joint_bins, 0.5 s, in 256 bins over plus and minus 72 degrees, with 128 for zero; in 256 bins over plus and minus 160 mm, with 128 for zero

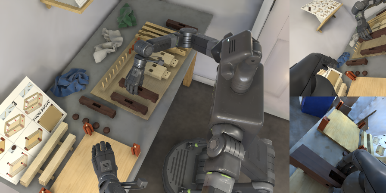R joints 60 42 -52 107 84 -76 -21, 438 -106 144, 0 -1 -100, 24 97 -1, 30, tips 15 23 124, 21 68 125, 4 68 125, -13 68 121, -28 66 109. L joints 33 83 -12 104 128 -63 -49, 424 334 302, 26 -31 -91, -42 81 -39, 96, tips 15 12 123, 21 -106 124, 4 -106 125, -13 -107 122, -28 -104 102. Torso joints 288. Base. Camera 183 617 1223, 16 -53 -83, -97 -25 -3

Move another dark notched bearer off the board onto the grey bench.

123 100 112 117 102 138 140 42 128 128 128 128 128 128 128 128 128 128 128 128 128 128 128 103 141 131 127 157 128 85 255 128 128 128 128 128 128 128 128 128 128 128 128 128 128 128 128 128 128 128
